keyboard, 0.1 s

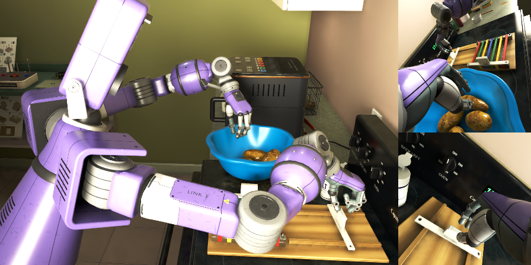R 391 607 848, 5 100 0, 100 -5 -2, 16, tips 15 31 124, 24 62 125, 6 62 125, -10 40 66. L 124 522 1155, 0 100 0, -57 0 83, 16, tips 15 -32 125, 23 -63 126, 6 -62 126, -10 -40 66. Base. Camera 693, 0 41 91, 100 0 0

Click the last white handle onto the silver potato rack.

R> f7
